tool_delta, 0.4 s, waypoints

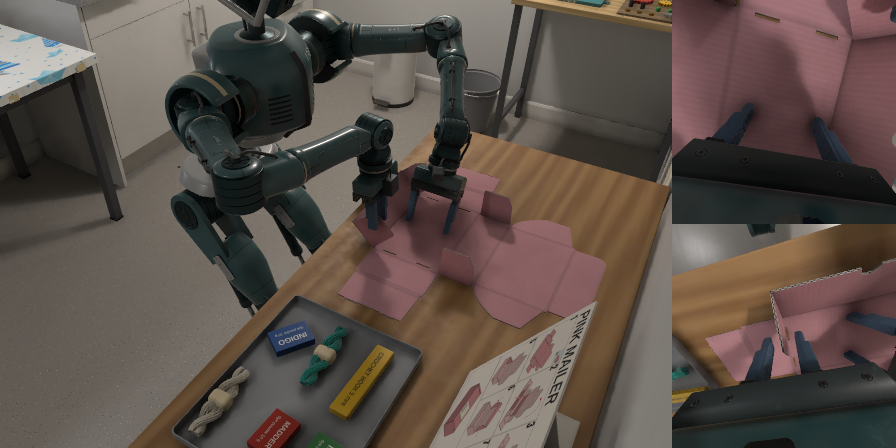R 87 798 1007, 8 100 -4, 53 0 85, 30. L 209 864 1080, -20 93 -32, -85 0 52, 81. Base. Camera 1682, 0 63 78, 100 0 0

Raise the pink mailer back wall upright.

R459500509501502500500 L497501509500499499501 B500500500
